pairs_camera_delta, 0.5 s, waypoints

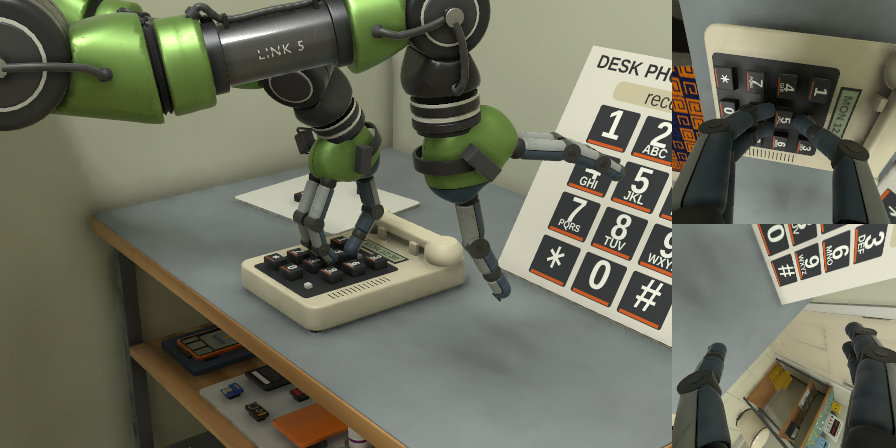R 199 1 907, 73 56 40, 65 -75 -12, 126, tips 0 -75 146, 12 74 147, -12 74 147. L 3 28 1175, -7 95 31, 81 -13 57, 20, tips 0 20 146, 12 -18 146, -12 -18 146. Base. Camera 1339, -3 -93 -35

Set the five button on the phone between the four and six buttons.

R: position x=+0 y=+0 z=+0 thumb thumb_x=+0 thumb_y=+0 thumb_z=+0 index index_x=+0 index_y=+0 index_z=+0 middle middle_x=+0 middle_y=+0 middle_z=+0 | L: position x=-1 y=-18 z=-1 rotation rx=-0.6 ry=+0.6 rz=-2.9 grip=+7 thumb thumb_x=+0 thumb_y=+2 thumb_z=+0 index index_x=+0 index_y=-5 index_z=+2 middle middle_x=+0 middle_y=-5 middle_z=+2 | base forward=+0 left=+0 turn_left=+0.0
